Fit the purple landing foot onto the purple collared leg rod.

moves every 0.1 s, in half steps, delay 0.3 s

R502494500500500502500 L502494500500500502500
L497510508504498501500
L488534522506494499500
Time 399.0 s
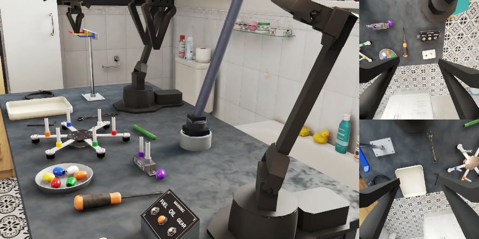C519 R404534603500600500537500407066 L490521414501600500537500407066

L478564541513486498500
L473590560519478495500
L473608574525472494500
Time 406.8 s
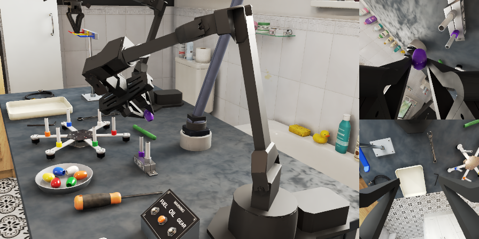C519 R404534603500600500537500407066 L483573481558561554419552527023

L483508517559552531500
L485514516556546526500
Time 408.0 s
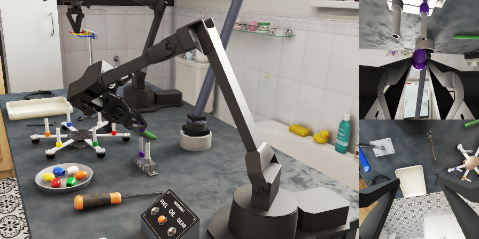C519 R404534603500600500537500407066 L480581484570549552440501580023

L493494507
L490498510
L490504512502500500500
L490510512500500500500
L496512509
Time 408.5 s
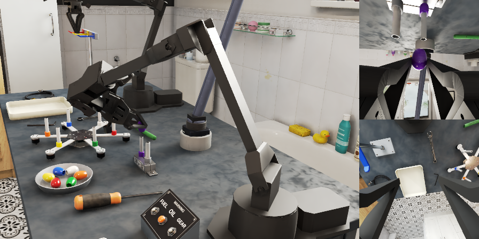C519 R404534603500600500537500407066 L479581484570549552440501580023

L501512506500500500500
hold
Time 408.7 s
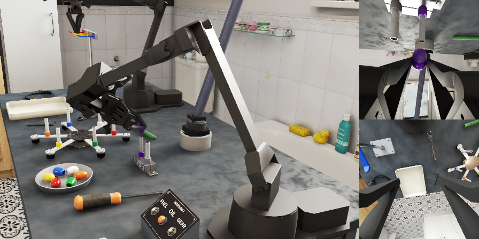C519 R404534603500600500537500407066 L479582485570549552440501580023

hold
hold
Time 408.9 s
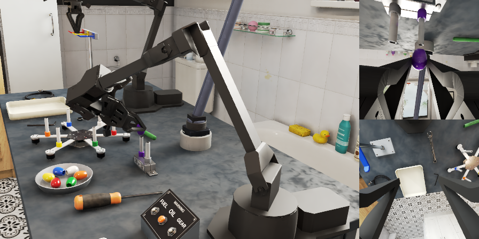C519 R404534603500600500537500407066 L479584485571548552440502580023

hold
hold
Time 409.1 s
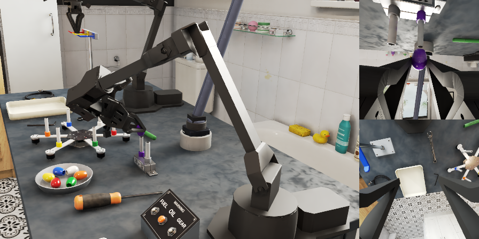C519 R404534603500600500537500407066 L479584485571548552440502580023

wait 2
L503498505
L503498507504500501500
L503500507
L503502507
L501504504502502500500
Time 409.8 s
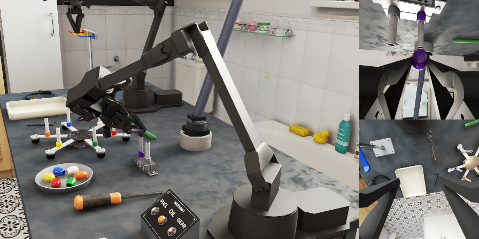C519 R404534603500600500537500407066 L479584485571548552440502580023

L501506504
L503506505500502502500
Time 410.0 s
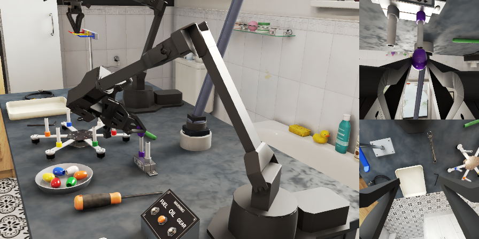C519 R404534603500600500537500407066 L479585486571548552440501580023

L503506505
L502510502
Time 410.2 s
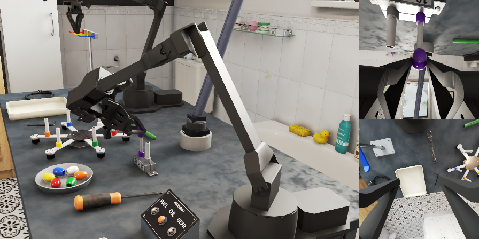C519 R404534603500600500537500407066 L479586486571548552440502580023

L502512502
L502508502
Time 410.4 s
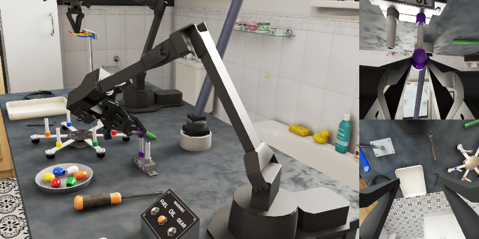C519 R404534603500600500537500407066 L479586486571548552440502580023

L502506502500500500500
hold
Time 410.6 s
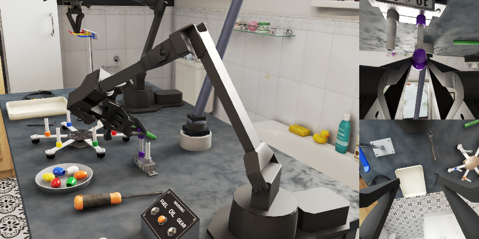C519 R404534603500600500537500407066 L479587486571549551441502581023

hold
L502506502
L500510502500502502500
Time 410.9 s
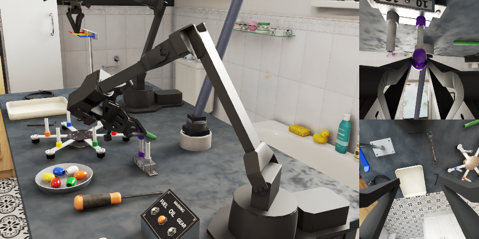C519 R404534603500600500537500407066 L479587486571549551441502581023

L500514502
L500516502
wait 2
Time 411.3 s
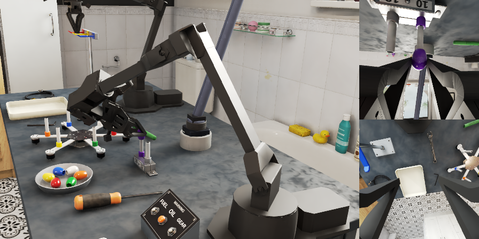C519 R404534603500600500537500407066 L479587486571549551441502581023

hold
L502502502502500502510
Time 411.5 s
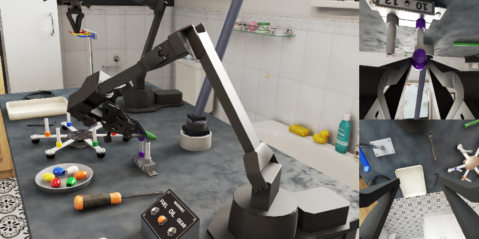C519 R404534603500600500537500407066 L479588486571549551441502581023

L501496504502502502506
hold
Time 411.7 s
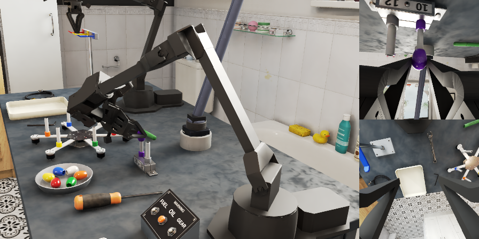C519 R404534603500600500537500407066 L479588486571549551441502581023

L501486504
L499460506505500505500
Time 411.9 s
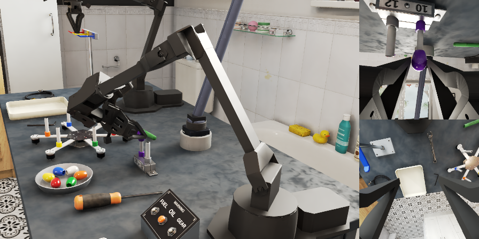C519 R404534603500600500537500407066 L479589486571549551441502581032

L499434508508500510500
L503424509508500510500
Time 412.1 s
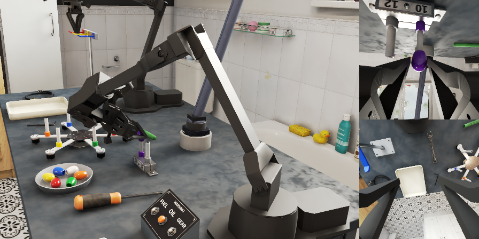C519 R404534603500600500537500407066 L479589486571549551441502581029

L508420510508500510500
L508434510
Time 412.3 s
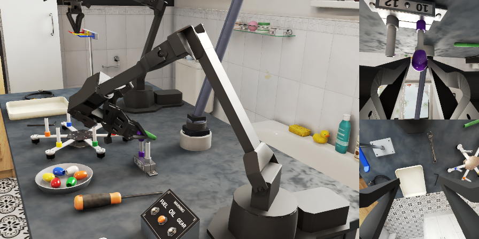C519 R404534603500600500537500407066 L479589486571549550441502581029

hold
hold
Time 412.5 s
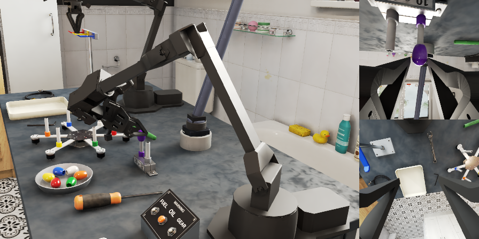C519 R404534603500600500537500407066 L480585486571548551441501581029

L503462505505502507480
hold
